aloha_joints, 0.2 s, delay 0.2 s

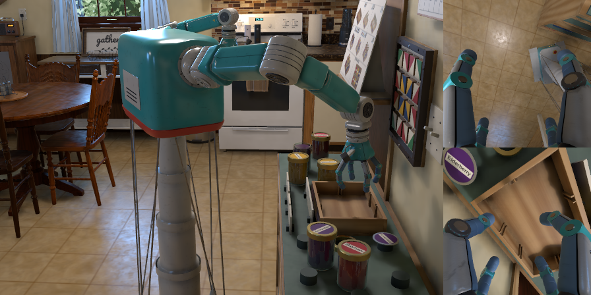R joints 50 101 -80 103 -87 53 121, 354 -569 136, 9 -4 -100, 27 96 -2, 80, tips 0 -47 123, 47 0 123, 0 47 123, -47 0 123. L joints 59 76 -39 116 -82 105 -5, 390 341 319, 0 0 -100, 53 -85 0, 126, tips 0 73 123, 73 0 123, 0 -73 123, -73 0 123. Torso joints 579. Base. Camera -527 -1585 687, 39 86 -32, 91 -42 -2
[1.036, 1.330, -0.674, 2.027, -1.436, 1.827, -0.084, 1.00, 0.000, 0.073, 0.123, 0.073, 0.000, 0.123, 0.000, -0.073, 0.123, -0.073, 0.000, 0.123, 0.878, 1.756, -1.388, 1.795, -1.521, 0.930, 2.104, 0.64, 0.000, -0.047, 0.123, 0.047, 0.000, 0.123, 0.000, 0.047, 0.123, -0.047, 0.000, 0.123, 0.579, 0.000, 0.000, 0.000]

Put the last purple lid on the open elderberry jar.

[1.036, 1.329, -0.674, 2.027, -1.437, 1.828, -0.084, 1.00, 0.000, 0.073, 0.123, 0.073, 0.000, 0.123, 0.000, -0.073, 0.123, -0.073, 0.000, 0.123, 0.743, 1.748, -1.407, 1.462, -1.268, 0.806, 1.615, 0.63, 0.000, -0.047, 0.123, 0.047, 0.000, 0.123, 0.000, 0.047, 0.124, -0.047, 0.000, 0.123, 0.579, 0.000, 0.000, 0.000]
